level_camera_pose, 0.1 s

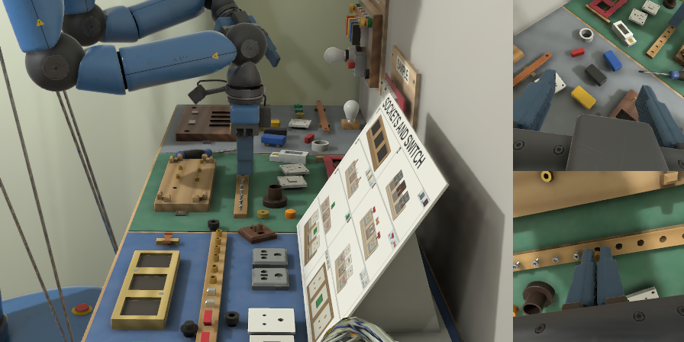R -18 476 1358, 0 100 0, 1 0 100, 7. L -1 358 1722, 44 57 -69, -84 0 -53, 94. Base. Camera 510, 0 34 94, 100 -1 0
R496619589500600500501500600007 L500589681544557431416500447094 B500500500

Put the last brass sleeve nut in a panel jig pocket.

R490615587500600500501500600000
